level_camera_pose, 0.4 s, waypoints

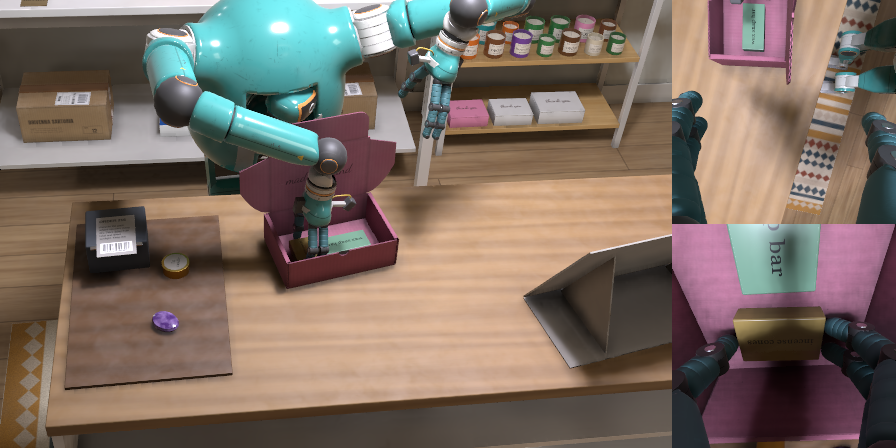R -2 1344 1421, -17 98 -6, 35 0 -94, 70, tips 0 -47 146, 12 40 147, -12 40 147. L 218 1104 1584, -33 94 -13, -34 1 94, 126, tips 0 75 145, 12 -74 147, -12 -74 147. Base. Camera 1373, 3 67 74, 100 -5 0
R499836605483598494535500406070t500500500i500500500m500500500 L554776646467594487466501594126t500500500i500500500m500500500 B500500500

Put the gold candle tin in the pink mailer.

R497817603483598494535500406090t500493500i500513500m500513500
